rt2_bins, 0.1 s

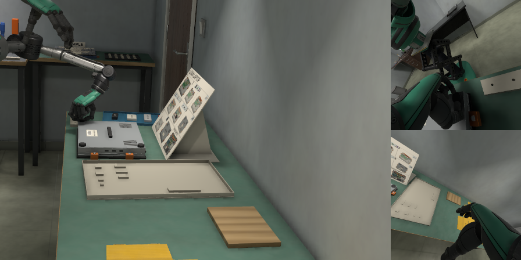R 438 -196 443, 0 0 -100, 100 0 0, 96, tips 15 -12 123, 21 106 124, 4 106 125, -13 107 122, -28 104 102. L 371 460 41, 1 0 -100, 81 59 1, 10, tips 17 -29 107, 18 -63 108, 6 -45 62, -10 -43 56, -22 -41 51. Base. Camera 907 -1664 658, -4 96 -27, 99 6 8

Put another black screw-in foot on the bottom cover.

0 128 128 128 128 128 128 0 128 128 128 128 128 128 128 128 128 128 128 128 128 128 128 128 128 128 129 128 108 255 128 128 128 128 128 128 128 128 128 128 128 128 128 128 128 128 128 128
